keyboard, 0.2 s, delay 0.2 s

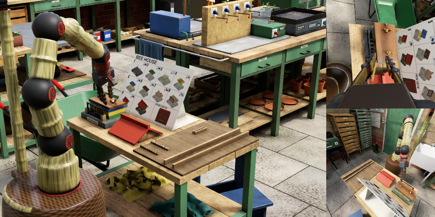R -268 804 2189, 1 87 48, 73 -34 60, 30. Base. Camera 952, 0 37 93, 100 1 0

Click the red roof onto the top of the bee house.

> d38 f5 s29 k6 e1 l2
